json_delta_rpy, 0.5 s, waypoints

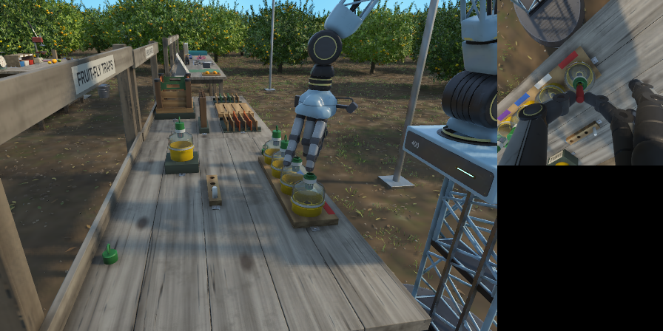R 491 -39 207, 1 2 -100, 61 79 2, 11, tips 0 -19 176, 30 95 177, 0 16 178, -30 101 174. Base. Camera 757 779 518, -10 -92 -39, -100 10 1

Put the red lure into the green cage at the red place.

{"arm": {"position": {"x": 0.6, "y": 1.4, "z": -24.9}, "rotation": {"roll": -0.9, "pitch": -0.3, "yaw": 0.0}, "grip": 0.00, "thumb": {"thumb_x": 0.0, "thumb_y": 4.8, "thumb_z": -1.5}, "index": {"index_x": 0.0, "index_y": -0.4, "index_z": 0.2}, "middle": {"middle_x": 0.0, "middle_y": -8.5, "middle_z": -3.0}, "ring": {"ring_x": 0.0, "ring_y": 6.0, "ring_z": -4.2}}, "base": {"forward": -0.1, "left": 0.0, "turn_left": 0.0}}
